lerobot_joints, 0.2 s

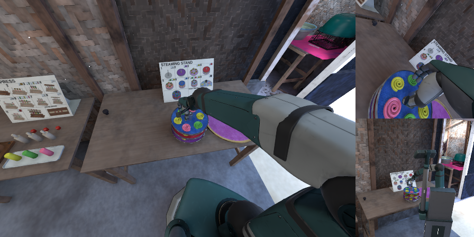R joints -44 0 122 20 0, 386 339 221, 0 0 -100, 72 70 0, 53, tips 15 13 124, 21 81 125, 4 81 125. Torso joints 565. Base. Head 24 53. Camera 8 203 709, 55 25 -80, 41 -91 0
{"j1.pos": -44.3, "j2.pos": 0.0, "j3.pos": 122.5, "j4.pos": 20.4, "j5.pos": 0.2, "grip.pos": 55, "thumb_x.pos": 15.1, "thumb_y.pos": 12.6, "thumb_z.pos": 124.5, "index_x.pos": 21.0, "index_y.pos": 80.9, "index_z.pos": 125.3, "middle_x.pos": 3.5, "middle_y.pos": 80.7, "middle_z.pos": 125.1, "t1.pos": 564.7, "forward.pos": 0.0, "left.pos": 0.0, "turn_left.pos": 0.0, "pan.pos": 24.2, "tilt.pos": 52.8}

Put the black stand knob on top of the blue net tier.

{"j1.pos": -44.1, "j2.pos": -0.1, "j3.pos": 122.3, "j4.pos": 20.8, "j5.pos": 0.0, "grip.pos": 55, "thumb_x.pos": 14.5, "thumb_y.pos": 12.5, "thumb_z.pos": 124.4, "index_x.pos": 20.9, "index_y.pos": 81.0, "index_z.pos": 125.2, "middle_x.pos": 4.5, "middle_y.pos": 80.7, "middle_z.pos": 125.1, "t1.pos": 564.7, "forward.pos": 0.0, "left.pos": 0.1, "turn_left.pos": 0.0, "pan.pos": 24.2, "tilt.pos": 52.8}
